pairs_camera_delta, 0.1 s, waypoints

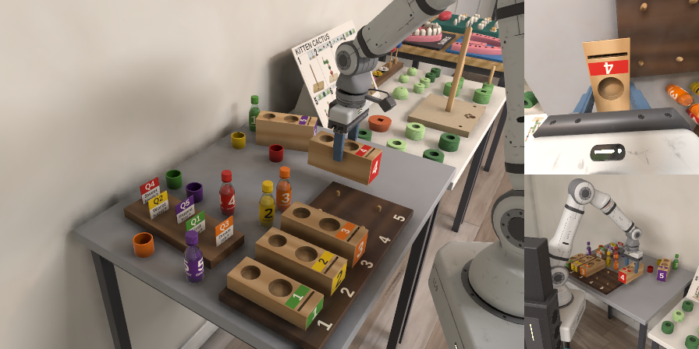R 194 -58 1090, -1 84 55, -58 44 -68, 58. Base. Camera 1417, 1 -84 -54

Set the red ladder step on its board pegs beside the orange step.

position x=-21 y=+69 z=-120 rotation rx=-0.1 ry=+0.2 rz=+0.2 grip=-10
